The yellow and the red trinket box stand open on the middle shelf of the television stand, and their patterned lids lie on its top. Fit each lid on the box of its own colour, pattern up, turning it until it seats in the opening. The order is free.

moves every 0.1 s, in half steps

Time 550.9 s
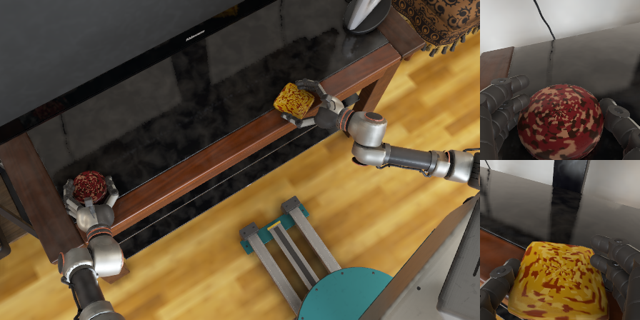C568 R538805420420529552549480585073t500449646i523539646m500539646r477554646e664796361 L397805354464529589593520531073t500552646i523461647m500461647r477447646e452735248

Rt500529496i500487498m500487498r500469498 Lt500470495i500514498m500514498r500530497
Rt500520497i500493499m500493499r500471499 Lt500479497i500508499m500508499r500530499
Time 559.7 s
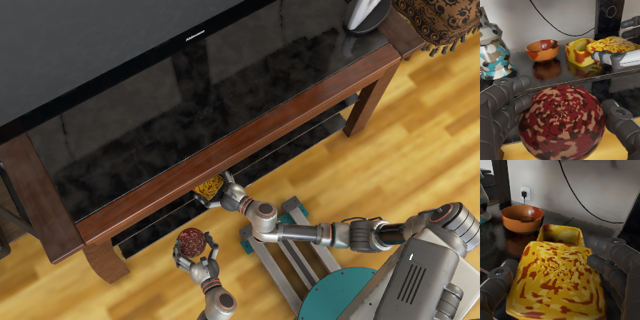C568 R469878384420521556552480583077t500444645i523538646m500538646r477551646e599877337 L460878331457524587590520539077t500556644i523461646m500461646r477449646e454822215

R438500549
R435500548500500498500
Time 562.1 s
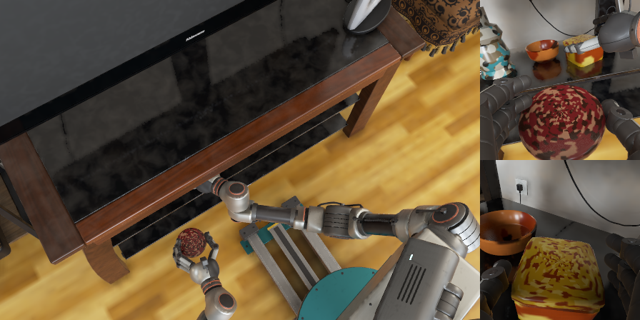C568 R451881397421528554551480584106t500435645i523559647m500559647r477564646e578864345 L460878331457524587590520539077t500556644i523461646m500461646r477449646e454822215

R563500456r500497500e567550476
R573498451e572550471
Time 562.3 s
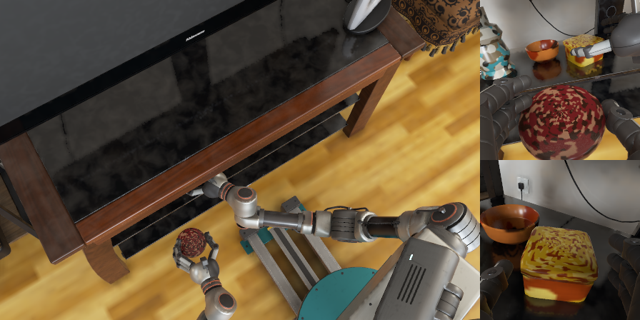C568 R458881392421528554551480584106t500437645i523561647m500561647r477563646e586870342 L460878331457524587590520539077t500556644i523461646m500461646r477449646e454822215

R574498448e574544471
R571498451e570536472
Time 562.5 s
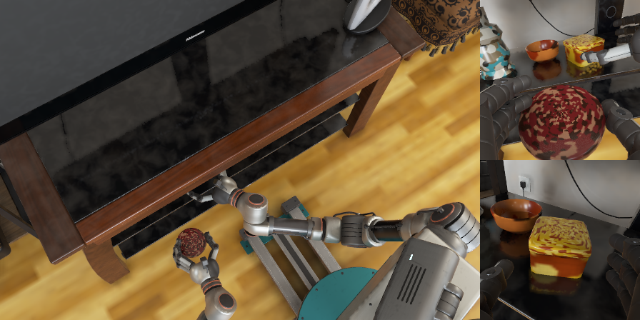C568 R466881386421528554551480584106t500437645i523561647m500561647r477561646e594875339 L460878331457524587590520539077t500556644i523461646m500461646r477449646e454822215

R567498454e564530471
R553498464e550522475
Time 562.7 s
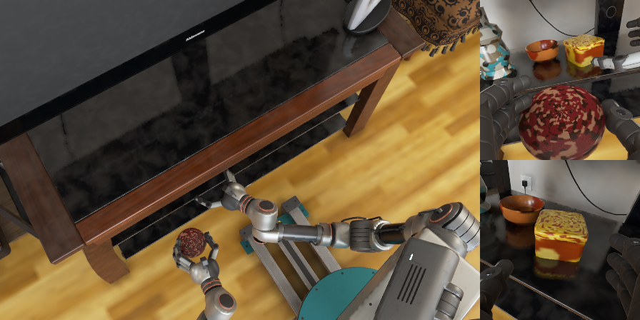C568 R474880381421528554550480584106t500437645i523561647m500561647r477561646e601878336 L460878331457524587590520539077t500556644i523461646m500461646r477449646e454822215

R536500475e536514484
R518500487
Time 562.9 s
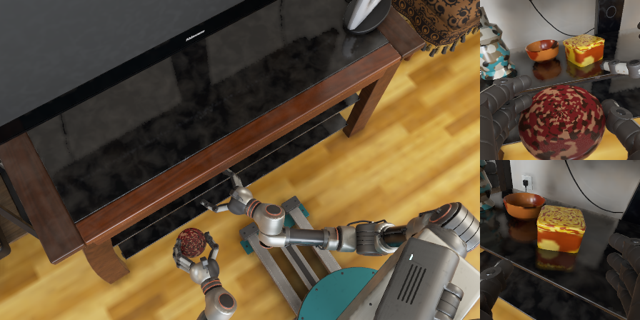C568 R478880378421528554551480584106t500437645i523561647m500561647r477561646e605880334 L460878331457524587590520539077t500556644i523461646m500461646r477449646e454822215

hold
hold
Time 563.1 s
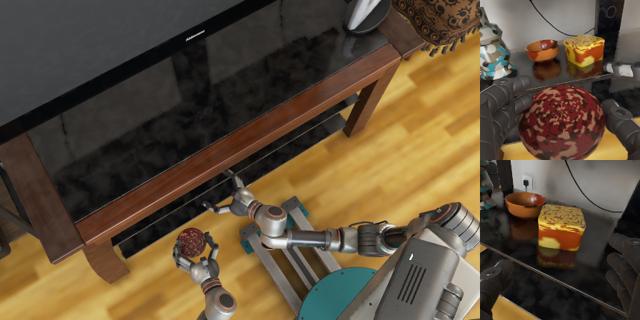C568 R479880378421528554551480584106t500437645i523561647m500561647r477561646e606880334 L460878331457524587590520539077t500556644i523461646m500461646r477449646e454822215

R500500500
B500500499
B499501494
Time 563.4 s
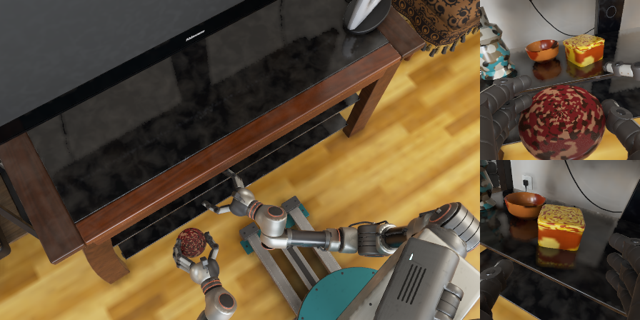C568 R479880378421528555551480584106t500437645i523561647m500561647r477561646e606880334 L460878332457524587590520539077t500556644i523461646m500461646r477449646e454822215

B497501483
B495501471
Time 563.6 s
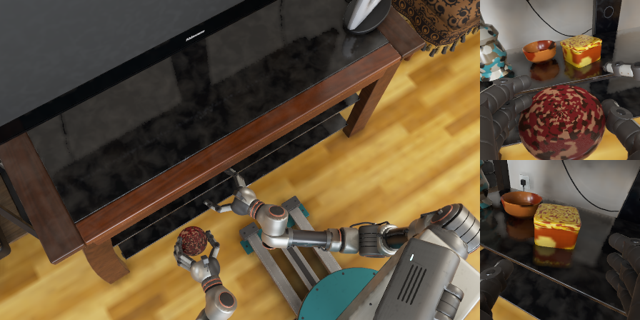C568 R481880380422528556553480583106t500437645i523561647m500561647r477561646e608880333 L462878334459524588591520537077t500556644i523461646m500461646r477449646e454822218

B493501459
B492501449
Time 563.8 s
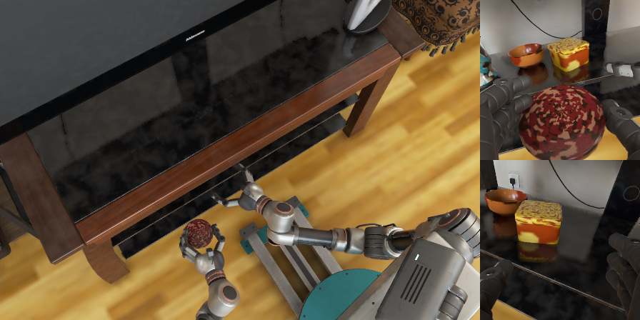C568 R489880385426528561557480579106t500437645i523561647m500561647r477561646e613880331 L467878341464524590593520531077t500556644i523461646m500461646r477449646e452822225

B490502441
B489502434
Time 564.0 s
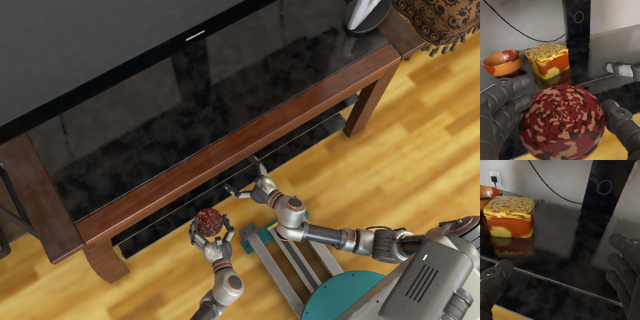C568 R502880393431528567564480574106t500437645i523561647m500561647r477561646e620880328 L476878350472524593595520523077t500556644i523461646m500461646r477449646e450822237

L500500500 B487501428
B487500424
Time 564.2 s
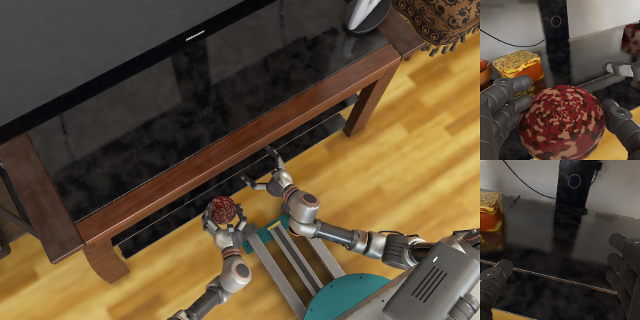C568 R518880401439528574572480567106t500437645i523561647m500561647r477561646e628880324 L488878361483524595597520513077t500556644i523461646m500461646r477449646e450822251

B486499422
B487498423
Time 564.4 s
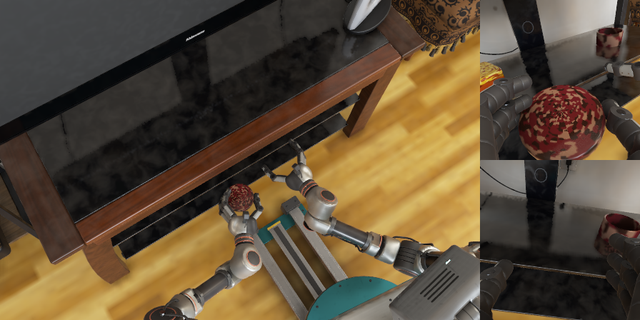C568 R537880407448528581579480558106t500437645i523561647m500561647r477561646e638880318 L503878372494524597598520501077t500556644i523461646m500461646r477449646e452822267

B487498426
B488498430
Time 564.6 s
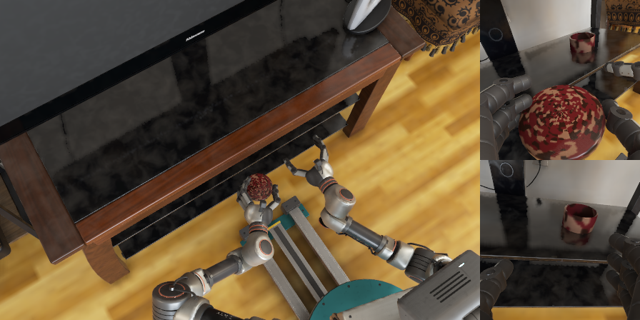C568 R557880411457528586585480548106t500437645i523561647m500561647r477561646e646880311 L518878380505524597597520490077t500556644i523461646m500461646r477449646e456822282

B490497436
B491496444
